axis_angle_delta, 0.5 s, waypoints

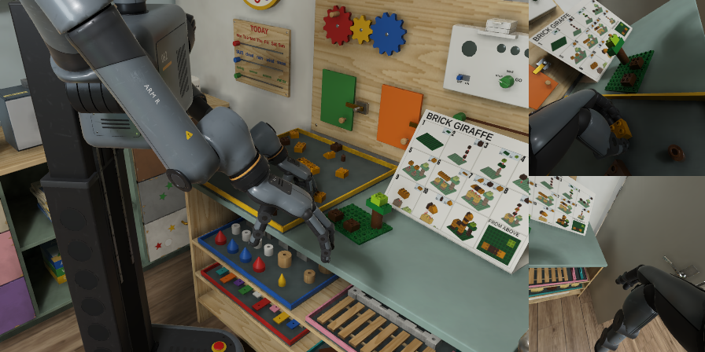R 395 -315 986, 0 0 -100, 100 0 0, 96, tips 17 -13 122, 29 106 123, 6 107 125, -18 107 121. L 380 273 725, 0 1 -100, -100 -7 0, 30, tips 17 -22 124, 25 -68 125, 6 -70 125, -13 -40 66. Base. Camera 438 -987 1464, -11 88 -47, 99 12 -1

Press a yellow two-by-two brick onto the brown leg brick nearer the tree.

right position: 0.0 0.0 0.0; thumb: 0.0 0.0 0.0
left gripper: 1.1; thumb: 0.3 -3.2 -1.1; index: -0.2 1.8 -0.6; middle: 0.0 1.5 -0.5; ring: 0.0 0.0 -0.2
base: 0.0 0.0 0.0
